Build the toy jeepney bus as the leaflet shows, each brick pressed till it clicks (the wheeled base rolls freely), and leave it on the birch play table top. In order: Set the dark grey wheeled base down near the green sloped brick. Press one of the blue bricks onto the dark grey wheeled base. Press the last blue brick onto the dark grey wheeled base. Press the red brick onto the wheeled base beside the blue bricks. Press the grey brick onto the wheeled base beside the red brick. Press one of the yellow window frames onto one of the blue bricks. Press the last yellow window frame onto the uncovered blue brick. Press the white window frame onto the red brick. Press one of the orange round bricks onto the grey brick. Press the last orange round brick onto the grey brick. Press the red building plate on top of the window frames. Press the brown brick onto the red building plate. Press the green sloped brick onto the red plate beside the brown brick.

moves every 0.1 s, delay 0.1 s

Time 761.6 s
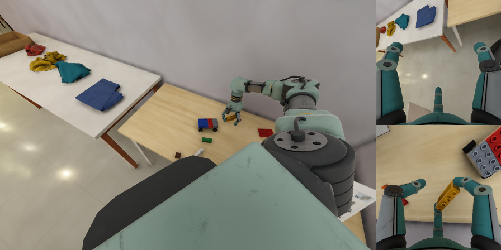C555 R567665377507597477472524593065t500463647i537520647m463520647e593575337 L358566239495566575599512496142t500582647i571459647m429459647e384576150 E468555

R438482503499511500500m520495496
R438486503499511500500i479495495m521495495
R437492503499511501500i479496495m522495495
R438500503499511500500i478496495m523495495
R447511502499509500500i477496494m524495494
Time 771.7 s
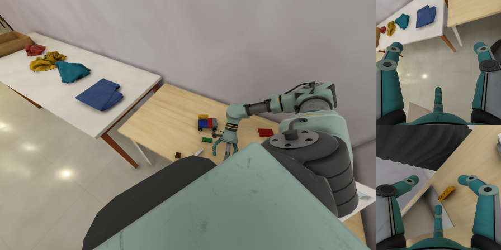C555 R548666307480566428518575563088t500448647i545526646m455526646e604577327 L358566239495566575599511496142t500582647i571459647m429459647e384575150 E468555

R503508490498501501500
hold
hold
hold
R509503499
R516508498500501500500
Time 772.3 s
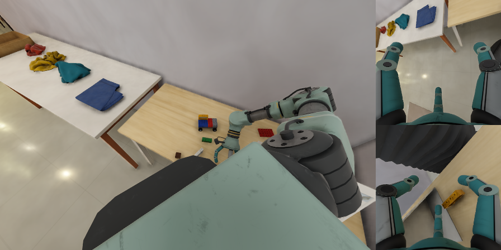C555 R550668304478564427518576562088t500448647i545526646m455526646e605578326 L358566239495566575599511496142t500582647i571459647m429459647e384575150 E468555

R516518498500503500500
R511526498500503500500
R505527498500503500500
R502522499
R500513500
